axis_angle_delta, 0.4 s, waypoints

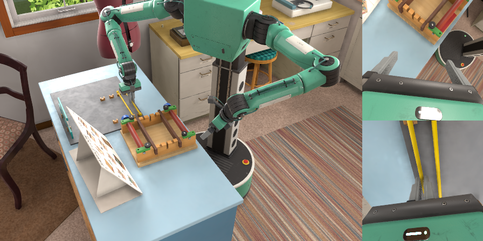R 394 -343 34, 1 0 -100, 86 -50 0, 7. L 562 244 235, -2 -53 -85, -100 4 0, 110. Base. Camera 1602 760 1267, -64 -41 -65, -54 84 0

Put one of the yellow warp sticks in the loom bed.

right position: 1.5 2.4 7.2; gripper: 0.0
left position: 0.0 0.0 0.0
